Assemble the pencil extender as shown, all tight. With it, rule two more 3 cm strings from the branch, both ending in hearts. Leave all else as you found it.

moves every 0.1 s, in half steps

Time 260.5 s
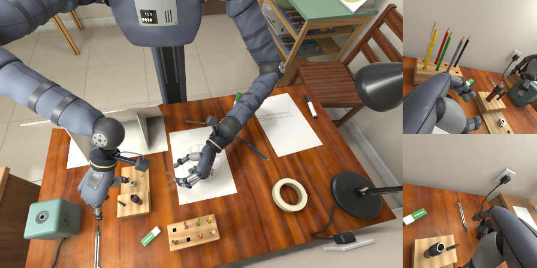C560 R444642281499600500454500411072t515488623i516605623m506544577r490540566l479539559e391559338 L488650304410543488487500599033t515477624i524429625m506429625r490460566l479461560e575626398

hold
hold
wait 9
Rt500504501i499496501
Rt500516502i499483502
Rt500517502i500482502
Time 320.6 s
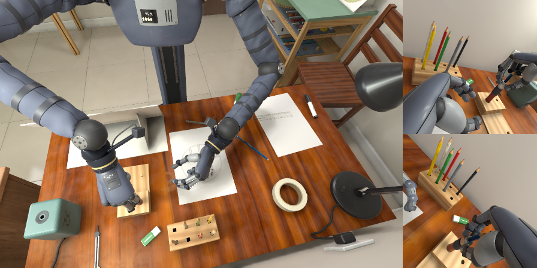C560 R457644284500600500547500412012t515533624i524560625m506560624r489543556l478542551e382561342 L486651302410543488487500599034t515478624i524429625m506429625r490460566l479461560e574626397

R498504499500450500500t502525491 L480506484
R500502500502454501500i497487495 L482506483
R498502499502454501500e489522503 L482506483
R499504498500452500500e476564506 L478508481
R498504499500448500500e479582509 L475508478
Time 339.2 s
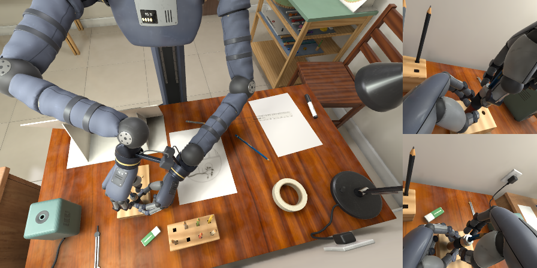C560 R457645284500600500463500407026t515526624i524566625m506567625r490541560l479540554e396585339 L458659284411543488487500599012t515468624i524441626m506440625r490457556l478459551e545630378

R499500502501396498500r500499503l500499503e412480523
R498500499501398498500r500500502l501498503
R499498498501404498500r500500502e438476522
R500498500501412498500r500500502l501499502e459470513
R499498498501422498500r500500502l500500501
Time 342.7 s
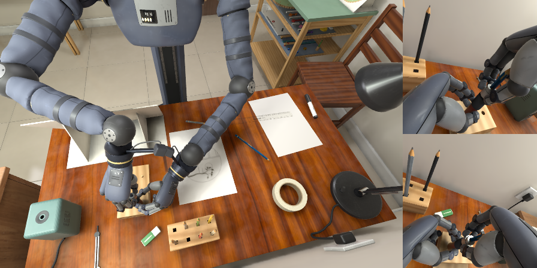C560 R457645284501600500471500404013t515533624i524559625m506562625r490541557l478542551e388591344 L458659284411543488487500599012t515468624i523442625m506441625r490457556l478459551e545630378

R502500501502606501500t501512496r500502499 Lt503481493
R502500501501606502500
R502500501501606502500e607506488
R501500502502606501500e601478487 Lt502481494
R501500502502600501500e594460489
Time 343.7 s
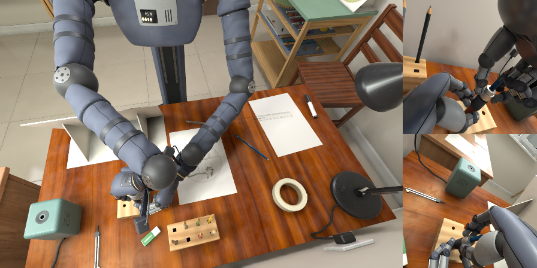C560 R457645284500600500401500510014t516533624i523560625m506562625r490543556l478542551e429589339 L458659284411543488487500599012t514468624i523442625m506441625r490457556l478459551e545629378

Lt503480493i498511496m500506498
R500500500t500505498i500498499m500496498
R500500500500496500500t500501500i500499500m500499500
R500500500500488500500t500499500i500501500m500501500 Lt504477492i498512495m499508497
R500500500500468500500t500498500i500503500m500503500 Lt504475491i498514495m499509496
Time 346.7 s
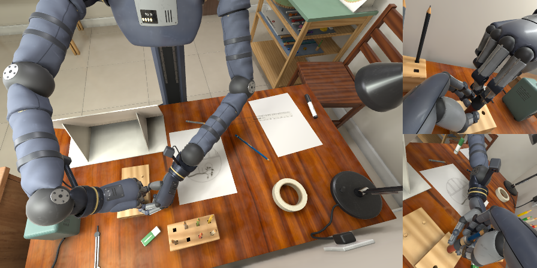C560 R457645284501600500590499543016t515531625i524562626m506561626r490540566l479539559e402587339 L458659284411543488487500599012t515468624i524442626m506441625r490457556l478459551e545630378

R498500499499504502500t500506498i500498499m500496498r500500499l500500499
R500500500499526502500t501509497i499496498m500494498r500500497l500500497
R500500500500550500500l501500497
R498500501500572500500t501510497i499495499m500494498r500500497e414506526
R498500501500588500500t501512497i499494499m499493498r500500497l501501498
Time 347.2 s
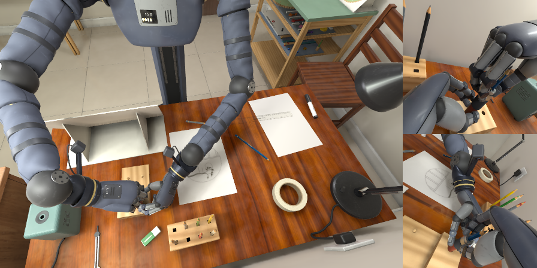C560 R456645284499600500600501502014t515532624i524562625m507560626r490540563l479539556e390589342 L458659284411543488487500599012t515468624i524442626m506441625r490457556l478459551e545630378

R499500502498588499500t501513496i499493498m499492497l500500498
R501500502498580499500r500500497l500500498e442480521
R501500502501574498500r500500497l500500498
R501500502501572498500t502513496m500494497l500501498e476490510
R499500502500570500500r500501497l500501498
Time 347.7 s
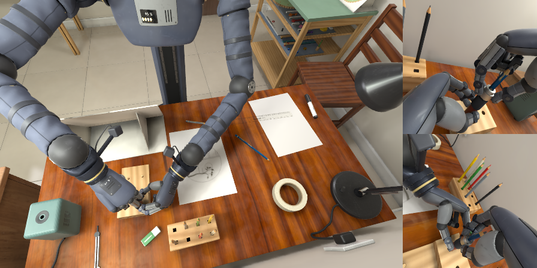C560 R457645284500600500575500434013t515533624i524562625m506559625r490540559l479540553e376585347 L458659284411543488487500599012t515468624i524442626m506441625r490457556l478459551e545629378

R501500502500568500500
R502500501500576500500
R502500501500584500500m500494498r499501499l500501499
R502500501500590500500
R502500499500600500500e562520478
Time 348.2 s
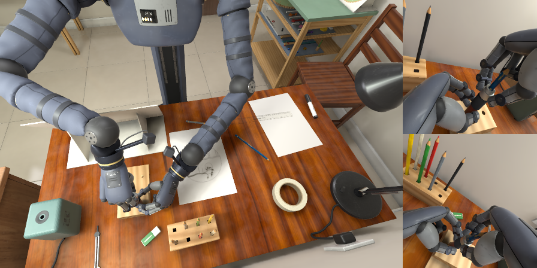C560 R457645284501600500507500400013t515533624i524562625m506560625r490542556l478542551e381589346 L458659284411543488487500599012t515468624i524442626m506441625r490457556l478459551e545629378

R502500499502606501500r500502499
R502500501501606502500
R502500501501606502500e602514479 Lt503480493i497513495m500507497
R502500501501606502500 Lt503477492i497514494m500509496
R502500501502606501500e609506489 Lt503475490i497515493m499510495
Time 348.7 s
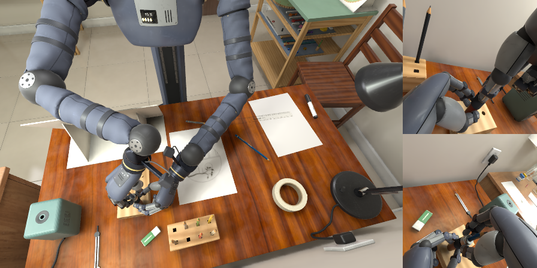C560 R457645284501600499419500441013t515532624i524561625m506559625r490543556l478542551e405594340 L458659283411543488487500599012t515468624i524441626m507441625r490457556l478459551e545630378

R501502502504608501500e607478488 Lt503474490i497516493
R501500502504598501500e596462490 Lt503477491i497515494m499509496
R502498501501578502500 Lt502482494i498512495m500506497
R499498502502552501500
R499500502500524500500
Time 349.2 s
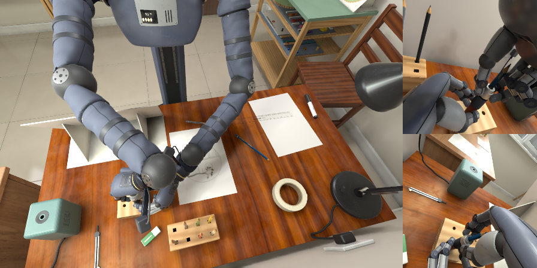C560 R457645284500600500400500509013t515532624i524561625m506559626r490543556l478542551e428589339 L458659284410543488487500599012t515467624i524441625m506440625r490457556l478459551e545630378

R499500502500506500500t502511497i499495499m500495498
Rt502509498i499496499m500496499
hold
Rt501505499i499497499m500498499
R500500500500498500500t500501500i500499500m500500499
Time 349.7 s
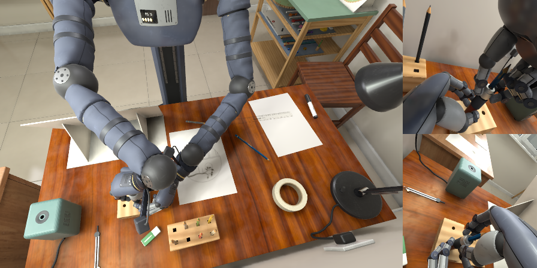C560 R457645284500600500400500509014t515531625i524562625m507560626r490543556l478542551e428589339 L458659284411543488487500599012t515468624i524441625m506440625r490457556l478459551e545630378

R500500500500486500500t500499500i500501500m500501500
R500500500500464500500t500498500i500503500m500503500
R498500499500440500500t500497499i500504500m500504500e436498492
R498500501500418500500t500496500i500505500m500507500r500499502l500499501
R498498501500404500500t500497500i500503500r500498504l501498503
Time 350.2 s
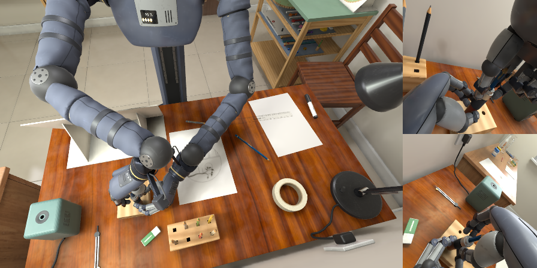C560 R457645284500600500410500457024t515527625i524567625m507566626r490542557l478541552e415589338 L458659284411543488487500599012t515468624i524441625m506440625r490457556l478459551e545630378

R499498502501398498500m500503500r500497505l501498506e402484502
R499500502501398498500r500499506l500500504
R499500502500398500500l500500502
R499500502500398500500r500500504l500500502e410476518
R500500500501400498500r500500502
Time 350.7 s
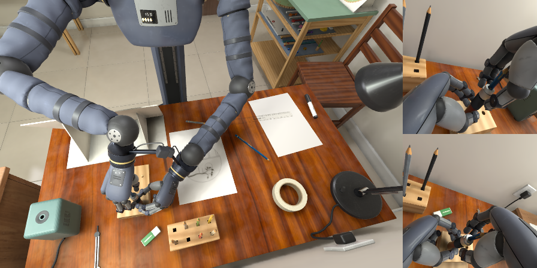C560 R457646284499600500486500401027t515526625i524567625m507568626r490540564l478540557e390584341 L458659284411543488487500599012t515468624i524441625m506440625r490457556l478459551e545630378

R500500500501400498500r500500502
R498498499501402498500l500500501e440478523
R498498499501408498500e459466513
R499498498501422498500l501500501
R499498496501436498500
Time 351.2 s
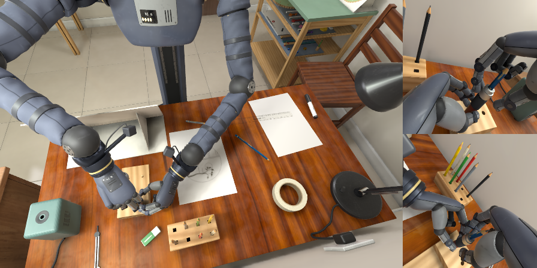C560 R457646285499600501565501424027t515526625i524567625m507568626r490541566l479540559e376578345 L458659284411543488487500599012t515468624i524441625m506440625r490457556l478459551e545630378

R500498494501440498500
R499498496501438498500
R501498498499438498500
R501498498499438498500t500503500i500498500m500497500
R500500500500440500500t500506500i500495500m500494500e531538494
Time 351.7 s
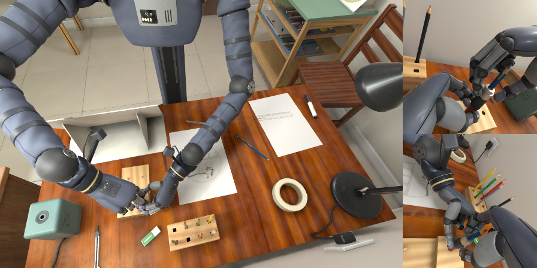C560 R457645284500600500596500472024t515528625i524566625m507566626r490541566l479540559e379581345 L458659284411543488487500599012t515468624i524441625m506440625r490457556l478459551e545630378

R502500501500442500500i500495500m500494500
R500502500500460500500t500505500i500495500m500494500
R500500500500484500500t500505500i500495500m500500499
R499500502500496500500t500506498i499497499m500497498
Rt501514496i499494498m499493497r500500498l500500498
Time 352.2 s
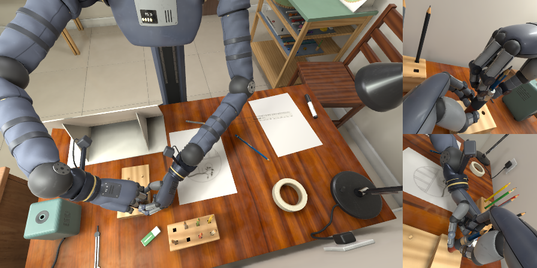C560 R457645284501600500600499496015t515532625i524562626m507562625r490541566l479540559e385586343 L458659284411543488487500599012t515468624i524442625m506440624r490457556l478459551e545630378

Rt502518493i498492496m499490496r500500497
Rt502514495i499492497m500493497l500500497
R500500500500518500500t502515495i499492497m500492497r500500497
R498500499500542500500r500500497l501501498 Lt502481493i498511496m500506498
R498500501499558502500i498492498l501501498e461476512
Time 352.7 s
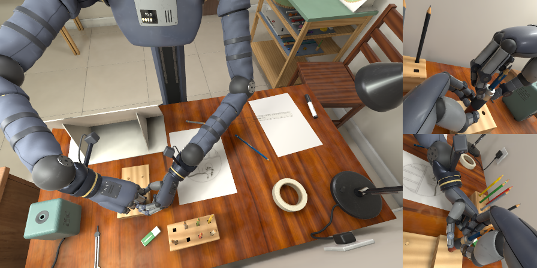C560 R457645284500600500597500475013t515533624i524562625m506561625r490541561l479540555e381585344 L458659284410543488487500599012t515468624i524441625m506440625r490457556l478459551e545630378

R498500501499564502500t502516495i498491498r500500497l500501498
R499500502500564500500t502519493i498490497m499491496l500500498
R501500502501564498500t502521492i498489496m499490496r500501497l500500498
R501500502501566498500t502518494i498491497m500491497l500501498e493496502
R502500501500566500500t503514496i498493498m500492498r500501498 Li498512496
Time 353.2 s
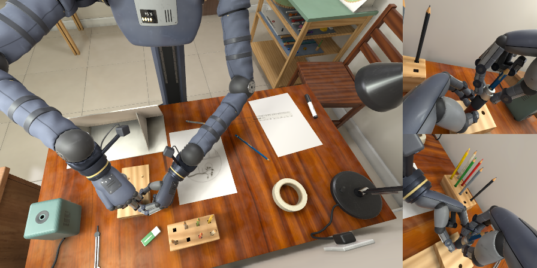C560 R457645284500600500565500424012t512534624i524561625m506561626r490541557l479541552e375579346 L458659284411543488487500599012t514467624i524441625m507440625r490457556l478459551e545629378

R500500500500570500500t505516495i498492498m500491497r499501498l500501499
R500500500500582500500t506519493i498491497m499489495
R502500499502594501500t506521493i498490497m500488495r499501499e547520482 Lt503479493i497514495m499509497
R502500499502600501500 Lt504477492i497515494m499511496
R502500499499604502500t507521492e578516474 Lt505475490i497517493m499512495
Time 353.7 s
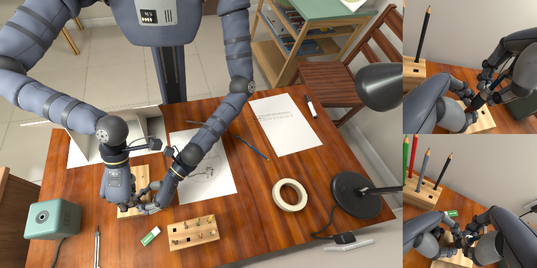C560 R457645284501600500486500401012t511533624i523559625m507561626r489542556l478542551e384585343 L458659284411543488487500599012t513467624i524441626m506439626r490457556l478459551e545629378

R502500501499606502500t508522492i499492497r500501500
R500500500501602502500 Lm499512494
R502500501502584501500t511522492m498487494e580512487
R502500501502562501500t513522492
R500498500502534501500 Lt506477491i495519492m500510496
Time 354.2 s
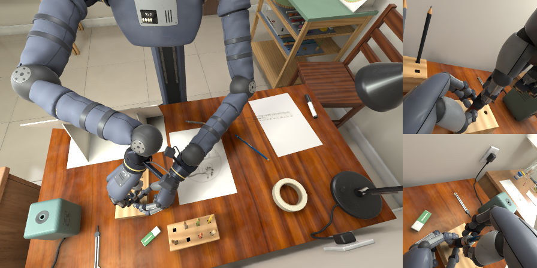C560 R457645284500600499422500438011t511534624i525559625m506561625r490543556l478542551e405589339 L459659283411543488487500599008t513464623i526440626m506441625r490457556l478459551e545629378

hold
R501500502
R502500501t511522492i497491497m500489495 Lt507479492i494520491m499510495
Rt508515495i498493498m500492497 Lt505485495i495514494m499507496
Rt502505499i499498499m500498499 Lt501496499i498504499m500502499
